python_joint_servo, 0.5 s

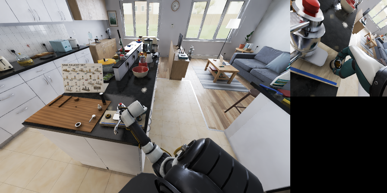R joints 11 8 113 -21 -98 44, 433 -341 54, 0 0 -100, 62 -78 0, 30, tips 16 22 124, 24 68 125, 6 66 125, -10 43 56, -22 42 51. Torso joints 419. Base. Head -42 38. Camera 58 -60 624, 58 -52 -63, -67 -74 0
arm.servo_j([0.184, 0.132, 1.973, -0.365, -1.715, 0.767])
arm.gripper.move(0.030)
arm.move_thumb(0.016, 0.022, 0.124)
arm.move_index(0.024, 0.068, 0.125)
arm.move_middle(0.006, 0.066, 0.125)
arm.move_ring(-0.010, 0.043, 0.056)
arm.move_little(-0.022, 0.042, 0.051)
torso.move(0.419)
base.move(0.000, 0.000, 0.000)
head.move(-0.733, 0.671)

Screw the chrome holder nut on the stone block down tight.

arm.servo_j([0.099, 0.298, 2.076, -0.037, -1.612, 0.563])
arm.gripper.move(0.049)
arm.move_thumb(0.015, 0.014, 0.125)
arm.move_index(0.024, 0.078, 0.125)
arm.move_middle(0.006, 0.078, 0.125)
arm.move_ring(-0.010, 0.042, 0.060)
arm.move_little(-0.022, 0.041, 0.054)
